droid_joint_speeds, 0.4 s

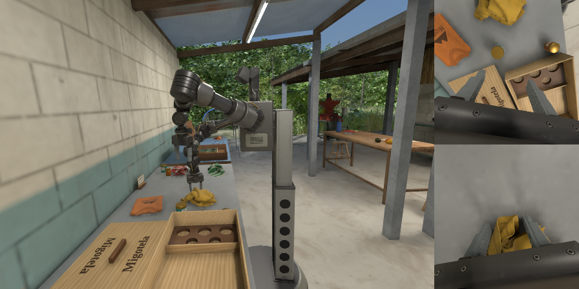R joints 75 -5 -115 77 -65 -9 58, 456 4 24, 0 -1 -100, -91 -42 1, 59. L joints 125 44 -118 130 -72 17 55, 421 294 338, 1 -1 -100, -90 45 -1, 75. Torso joints 837. Base. Camera 69 1284 602, 17 -97 -19, -99 -16 -5

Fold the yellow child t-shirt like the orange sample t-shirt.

[-0.01, 0.01, 0.00, -0.01, 0.02, 0.00, -0.02, 0.48, 0.00, 0.00, 0.00, 0.00, 0.00, 0.00, 0.00, 0.32, 0.000, 0.000, 0.000, 0.000]
